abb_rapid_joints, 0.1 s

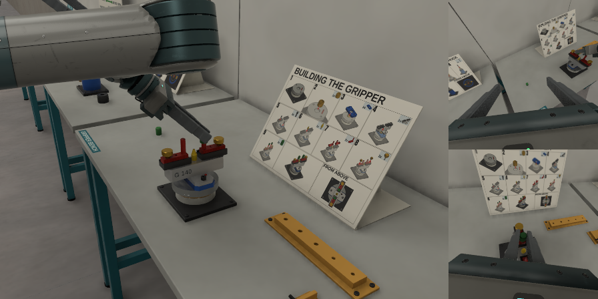R joints 97 28 -110 126 -135 96 121, 629 -152 967, 67 -24 -70, -34 -94 0, 18. L joints 53 71 -7 144 -94 93 40, 482 332 1194, 71 -24 -66, -36 -93 -4, 128. Torso joints 701. Base. Camera 229 -941 1353, 45 78 -43, 87 -50 0
T_ROB_R: MoveAbsJ [97.1,28.1,-110.1,125.8,-134.6,95.7,121.3], vmax, fine, tool0;
T_ROB_R: g_MoveTo 18.1;
T_ROB_L: MoveAbsJ [53.3,70.6,-7.4,144.1,-94.3,93.3,40.0], vmax, fine, tool0;
T_ROB_L: g_MoveTo 128.0;
Set_torso [700.8];
Set_base [0.0,0.0,0.0];

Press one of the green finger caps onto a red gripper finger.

T_ROB_R: MoveAbsJ [97.2,28.0,-110.1,125.8,-134.4,95.7,121.3], vmax, fine, tool0;
T_ROB_R: g_MoveTo 0.3;
T_ROB_L: MoveAbsJ [53.2,70.7,-7.3,144.1,-94.2,93.2,40.0], vmax, fine, tool0;
